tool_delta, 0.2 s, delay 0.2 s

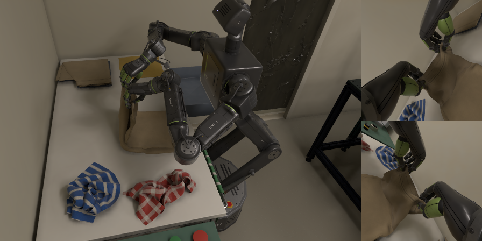R -195 760 1074, -36 93 -9, -62 -31 -72, 0, tips 18 47 120, 21 62 126, 3 57 125, -13 52 122, -27 53 109. L -162 759 943, -36 93 -12, 91 31 -28, 0, tips 19 -51 119, 23 -63 127, 5 -52 124, -12 -49 122, -28 -52 109. Base. Camera 1759, 4 66 75, 100 -6 0

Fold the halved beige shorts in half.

R515483505496498500500t503532479i499471487m501488494r500500500l500500500 L514516504505498500500t503472481i497532486m500509495r500500500l500500500 B500500500
